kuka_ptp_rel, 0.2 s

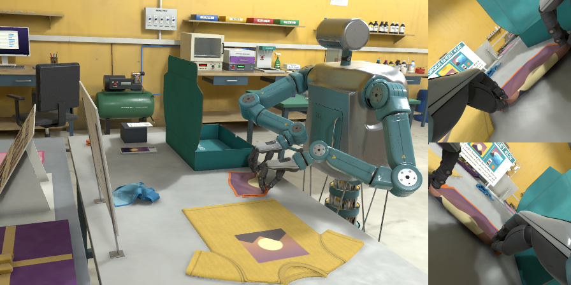R joints 75 10 -111 117 9 -114 119, 425 -26 25, 36 -7 -93, 91 -19 37, 0, tips 15 39 124, 22 50 125, 5 49 124. L joints 13 38 -30 126 10 -53 31, 477 158 27, 35 -13 -93, -87 32 -37, 0, tips 14 -38 125, 23 -50 125, 4 -51 125. Torso joints 279. Base. Camera 1170 1385 568, -36 -89 -27, -93 36 5

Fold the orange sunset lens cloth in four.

R: GRIP(0.1)
R: SET_thumb({thumb_x -3.0, thumb_y -27.7, thumb_z 11.9})
R: SET_index({index_x 2.2, index_y 23.7, index_z 9.0})
R: SET_middle({middle_x -0.9, middle_y 16.3, middle_z 4.7})
L: GRIP(1.0)
L: SET_thumb({thumb_x -0.8, thumb_y 16.2, thumb_z 2.7})
L: SET_index({index_x 1.0, index_y -15.9, index_z 3.5})
L: SET_middle({middle_x -0.3, middle_y -12.5, middle_z 1.7})
